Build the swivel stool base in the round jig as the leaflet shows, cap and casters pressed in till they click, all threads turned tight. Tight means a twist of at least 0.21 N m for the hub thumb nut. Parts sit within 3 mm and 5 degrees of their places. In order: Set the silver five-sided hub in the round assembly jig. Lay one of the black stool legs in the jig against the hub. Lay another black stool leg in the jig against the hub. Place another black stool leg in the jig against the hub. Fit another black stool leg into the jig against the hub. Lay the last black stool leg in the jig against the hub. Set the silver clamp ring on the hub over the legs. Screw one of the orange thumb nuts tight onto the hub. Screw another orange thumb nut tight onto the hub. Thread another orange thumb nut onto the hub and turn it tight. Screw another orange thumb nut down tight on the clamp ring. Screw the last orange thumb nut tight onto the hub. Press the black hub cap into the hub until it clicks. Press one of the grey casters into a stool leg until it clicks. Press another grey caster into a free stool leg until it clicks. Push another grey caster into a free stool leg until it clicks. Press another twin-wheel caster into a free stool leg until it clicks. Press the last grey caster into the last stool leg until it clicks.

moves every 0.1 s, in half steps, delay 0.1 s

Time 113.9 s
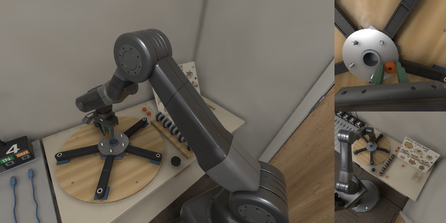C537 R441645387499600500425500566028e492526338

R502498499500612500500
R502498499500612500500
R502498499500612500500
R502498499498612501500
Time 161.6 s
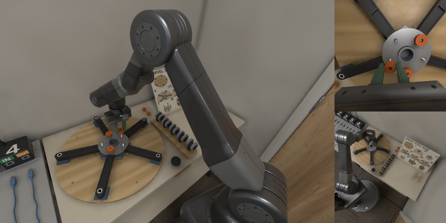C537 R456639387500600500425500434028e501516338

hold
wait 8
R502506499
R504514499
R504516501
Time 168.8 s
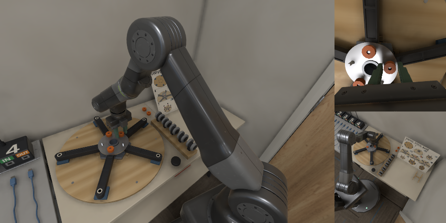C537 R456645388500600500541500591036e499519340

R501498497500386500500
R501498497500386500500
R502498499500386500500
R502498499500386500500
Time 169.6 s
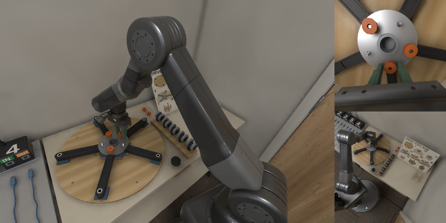C537 R456645388500600500409500542036e499519339

hold
R502498499500500500500
hold
R502498499500504500500
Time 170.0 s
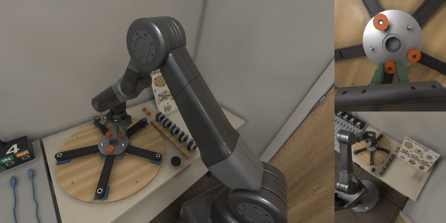C537 R456645387500600500407500536028e499519339

R502498499500538500500
R502498499500584500500
R502498499500608500500
R502498499500612500500
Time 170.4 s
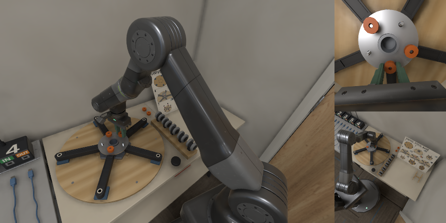C537 R456645387500600500429500571028e499519339

R502498499500614500500
R502498499500614500500
R502498499500614500500
R502498499500614500500
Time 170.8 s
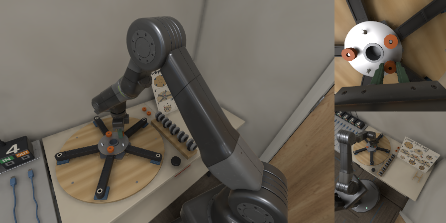C537 R456645387500600500507500600028e499519339

R502498499500614500500
R502498499500614500500
R502498499500614500500
R502498499500614500500
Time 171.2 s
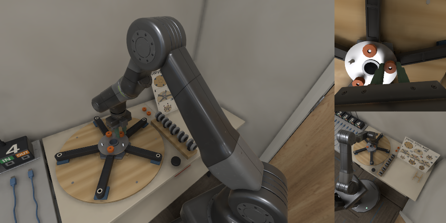C537 R456645387500600500586500551028e499519339

R503498501500614500500
R503498501500614500500
R503498501500614500500
R502498499500614500500
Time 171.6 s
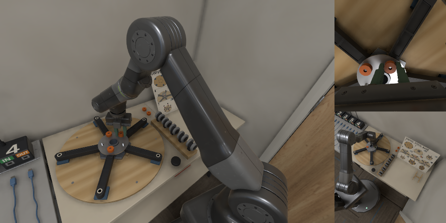C537 R456645387500600500598500479028e499519339

R502498499500614500500
R502498499500614500500
R503498501500614500500
R504498501500614500500
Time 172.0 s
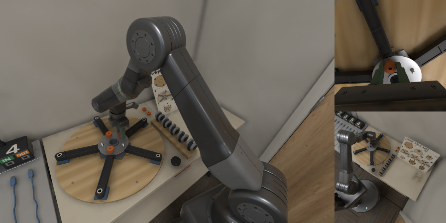C537 R456645387500600500548500412028e499519339

R504498501500614500500
R504498499500612500510
R504498499500576500508
R504498499500530500500
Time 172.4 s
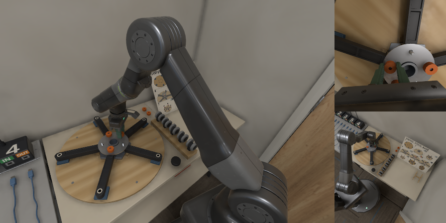C537 R456645387500600500465500406028e499519339

hold
R502498499500496500500
R502498499500462500500
R502500499500418500500
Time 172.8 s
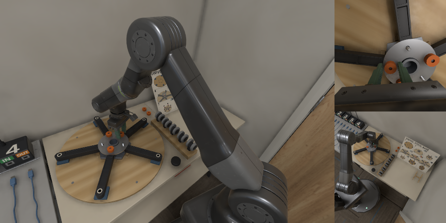C537 R456645388500600500474500403036e499519339

R502498499500394500500
R502498499500388500500
R502498499500388500500
R502498499498388501500
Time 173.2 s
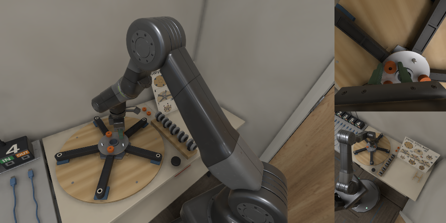C537 R456645388500600500543500410036e499520339

R502498499498388501500
R502498499500388500500
R502498499500388500500
R502498499500388500500
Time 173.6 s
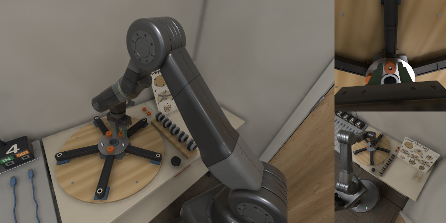C537 R456645387501600500599499483036e499520340

R502498499501388502500
R502498499501388502500
R504498499500388500500
R504498499499388498500
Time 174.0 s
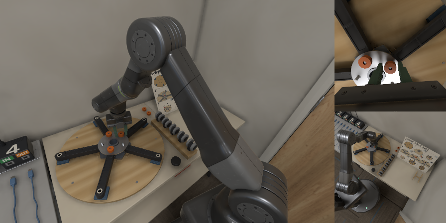C537 R456645388500600500578500562036e499519340

R502498499500388500500
R502498499500388500500
R502498499500388500500
R502498499500388500500
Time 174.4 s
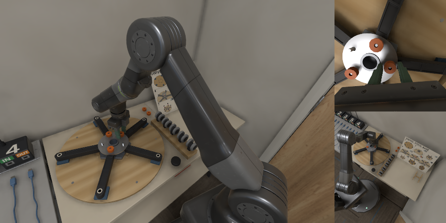C537 R456645388500600500516500599036e499520340

R502498499500388500500
R502498499500388500500
R502498499500388500500
R502498499501388502500
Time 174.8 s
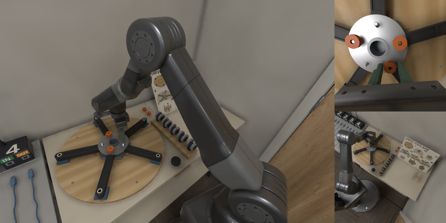C537 R456645388501600500436500577036e499520340

R502498499501388502500
R504498499500388500500
R504498499500386500500
R502498499500390500478
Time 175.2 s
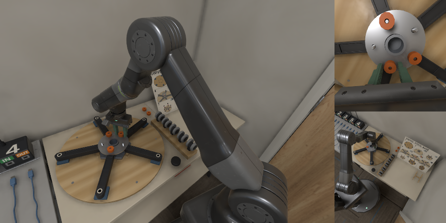C537 R456645388500600500400500493036e499519339

R502498499500426500500
R502500499500470500500
hold
R502498499
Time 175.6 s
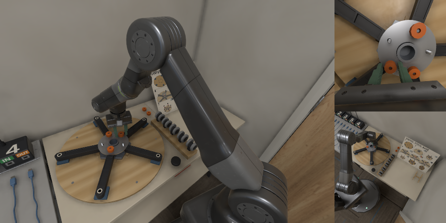C537 R456645388500600500408500460029e499520340

hold
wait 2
R502498499500548500500
R502498499500594500500
R502498499500610500500
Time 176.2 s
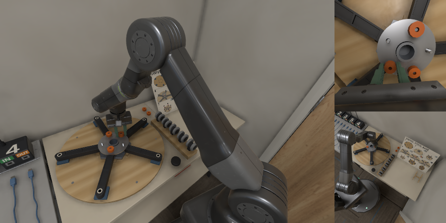C537 R456645388500600500400500494028e499520340

R502498499500612500500
R502498499500612500500
R502498499500612500500
R502498499500612500500
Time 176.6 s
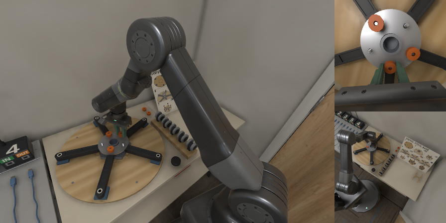C537 R456645388500600500422500562028e499520340

R502498499500612500500
R502498499500612500500
R502498499500614500500
R502498499500614500500
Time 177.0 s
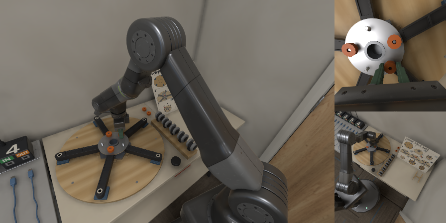C537 R456645387500600500495500600028e499520340

R502498499500612500500
R502498499500612500500
R502498499500612500500
R502498499500612500500
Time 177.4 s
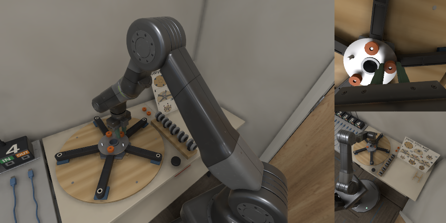C537 R456646387500600500578500562028e499520340

R502498499500612500500
R502498499500612500500
R503498501500612500500
R503498501500612500500
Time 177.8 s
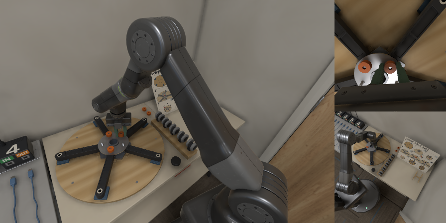C537 R456646387500600500600500493028e499520340

R503498501500612500500
R503498501500612500500
R502498499500614500500
R502498499500614500500
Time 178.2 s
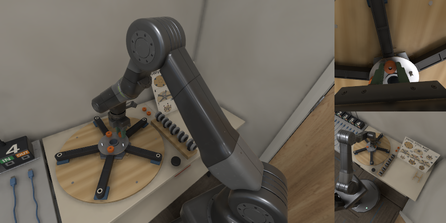C537 R456646387500600500561500421028e499520339

R502498499500612500500
R504498499500612500500
R504498499500604500510
R504498499500566500508
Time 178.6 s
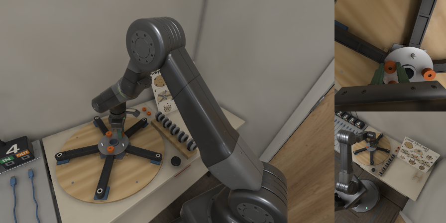C537 R456646387500600500481500402028e499520340

hold
hold
R502498499500492500500
R502498499500452500500
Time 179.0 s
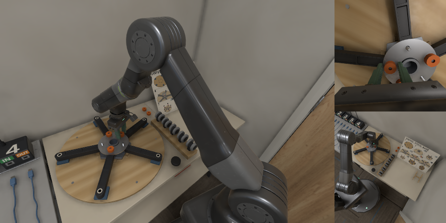C537 R456646387500600500464500407036e499520340

R502498499500410500500
R502498499500390500500
R502498499500386500500
R502498499498386501500
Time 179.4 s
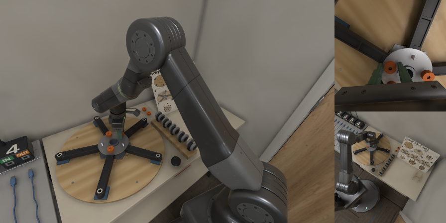C537 R456646387500600500529500404036e499520339

R502498499498386501500
R502498499500386500500
R502498499501388502500
R502498499500388500500
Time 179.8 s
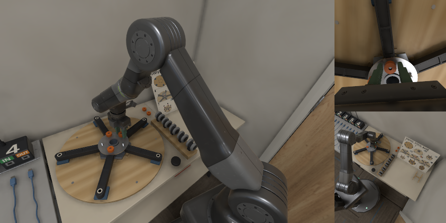C537 R456646387500600500591500459036e499520340

R502498499500386500500
R502498499500386500500
R502498499500386500500
R504498499500386500500
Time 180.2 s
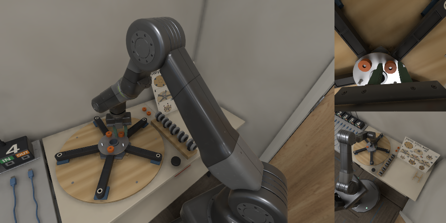C537 R456646388500600500591500542036e498520340

R502498499500386500500
R502498499500386500500
R502500499500386500500
R502498499500386500500
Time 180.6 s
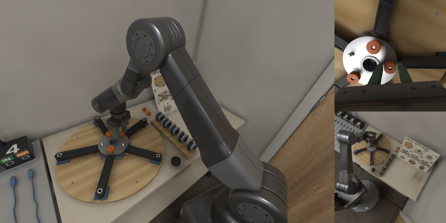C537 R456646388500600500527500596036e498520340

R502498499500388500500
R502498499500388500500
R504498499500386500500
R504498499500386500500
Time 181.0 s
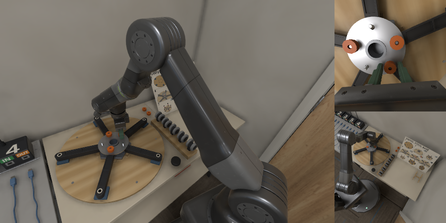C537 R456646388500600500446500584036e498520340

R502498499500394500478
R502498499500434500500
R502498499500476500500
hold
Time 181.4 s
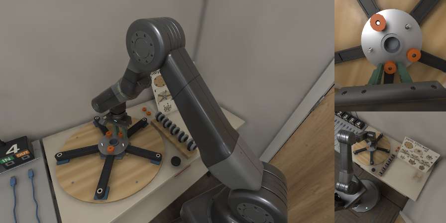C537 R456646387501600500407501537034e498520340

hold
hold
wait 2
R502498499501544502500
R502498499501588502500
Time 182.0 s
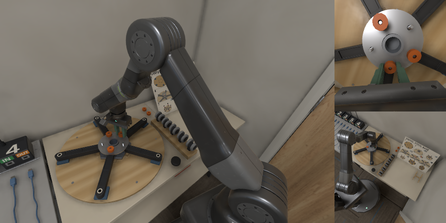C537 R456646387501600500418500557028e498520340

R502498499501604502500
R502498499501606502500
R502498499500606500500
R502498499500606500500
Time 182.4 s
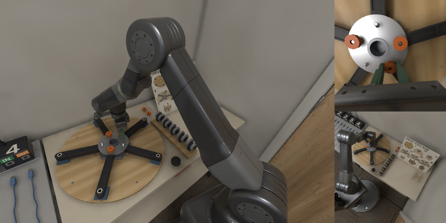C537 R456646387500600500473501596028e498520340

R502498499500606500500
R502498499500606500500
R502498499502604499500
R502498499502604499500
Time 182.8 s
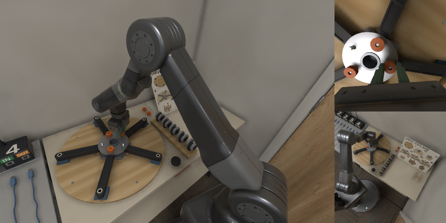C537 R456646387500600499550500587028e499520340

R502498499502606499500
R502498499502606499500
R502498499502606499500
R502498499500600500500
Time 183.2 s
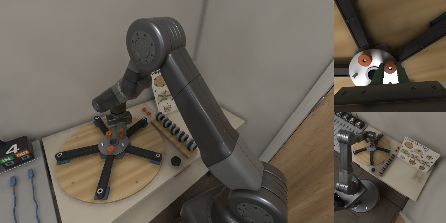C537 R456646387500600500599500516028e499520340

R502498499500578500500
R502498499499554498500
R502498499499542498500
R502498499499540498500
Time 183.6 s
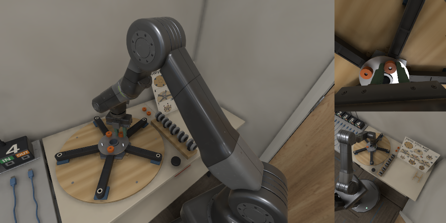C537 R456646387500600500598500479028e499520340

R502498499500540500500
R502498499500540500500
R502498499500532500500
R502498499500496500500
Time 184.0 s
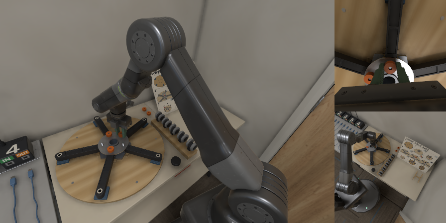C537 R456646387500600500589500455028e499520340

hold
hold
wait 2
R502498499500504500500
R502498499500512500500
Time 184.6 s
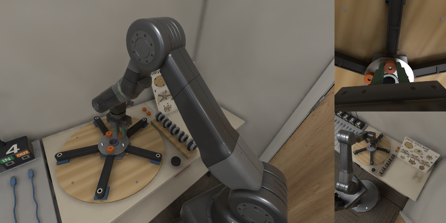C537 R456646387500600500591500460028e499520340

R502498499500520500500
R502498499500498500500
hold
hold
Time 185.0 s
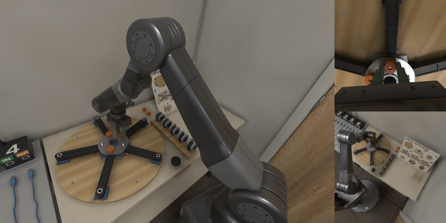C537 R456646387500600500590500457028e498520340

hold
hold
R502498499500498500510
R502498499500498500509
hold
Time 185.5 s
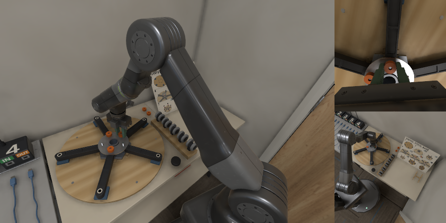C537 R456646387500600500591500458038e498520340

hold
R502496499
R502482499
R504466501501496502500
R511462509499478503500
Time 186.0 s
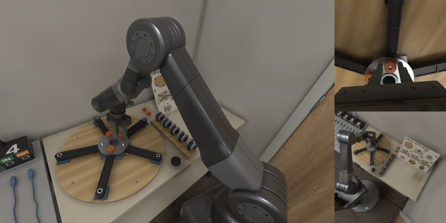C537 R456642388500600500591500460037e500518339

R523468520496456501500
R547476527494432500500
R569482523494412500505
R585488516493400498500
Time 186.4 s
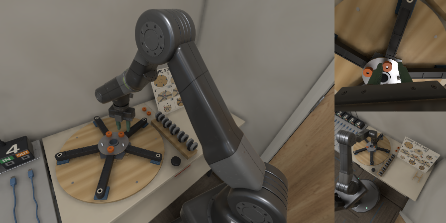C537 R463637392500600496600500497037e506514342

R594492509492396496500
R590496516492398496500
R578498531494402496500
R556502555496402493500
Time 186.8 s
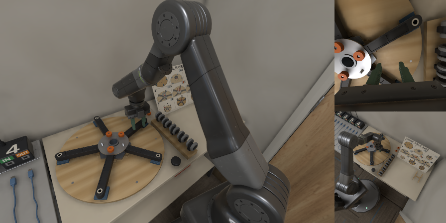C537 R484636397507600493568500574042e514511346

R535506575495400491500
R515506588497396491500
R502506594499400492500
R491506604501430496500
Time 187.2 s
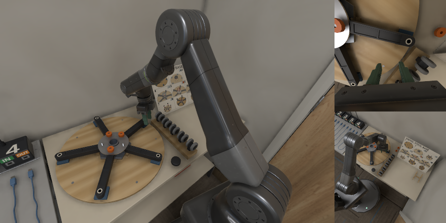C537 R488637413516599498507500600042e512519354

R485510614501464497500
R485518621502486499500
R489524618
R499532597
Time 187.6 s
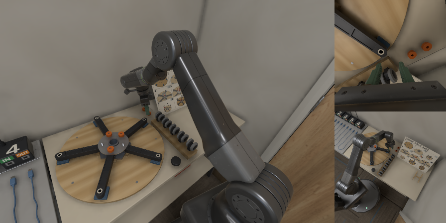C537 R485641438517598503482501598042e509536368

R506540570
R508540537
R504536513
R501520502
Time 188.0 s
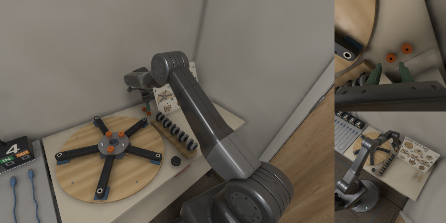C537 R486649451517598503482500598042e509548375

hold
hold
R501498497
hold
hold
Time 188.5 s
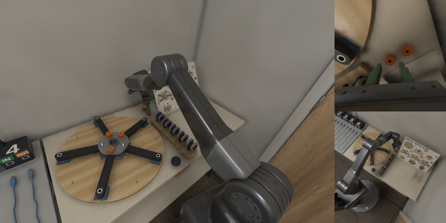C537 R486651452517598503482500598042e509549375

hold
R499498498
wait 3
R504514499
R506530498499502498500
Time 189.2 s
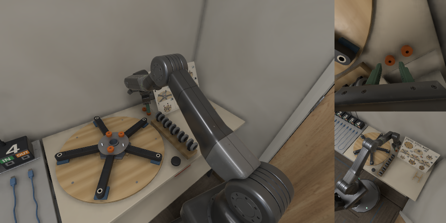C537 R485651452517598503482500598042e508549376

R504538499
R501532497500500500473
R501516497
R501504497
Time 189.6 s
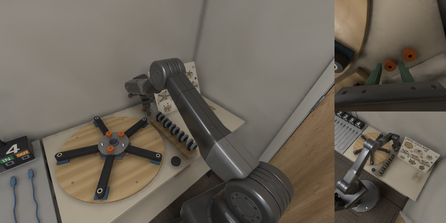C537 R486659451518598503483500598040e507553377

hold
R502496499
R502482499500496500500
R499464496500488500500
